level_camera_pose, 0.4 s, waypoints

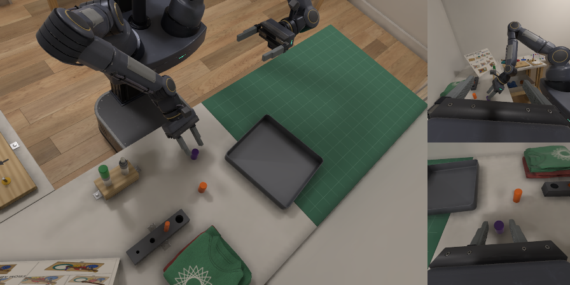R 98 887 466, 55 66 -52, -69 0 -73, 46. L 239 628 693, -81 11 -58, -55 22 80, 110. Base. Camera 1726, 16 86 48, 98 -18 0
R524722366555566448431500427046 L560657423419511442445522580110 B500500500

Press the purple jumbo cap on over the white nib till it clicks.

R528731363555566448431500427035
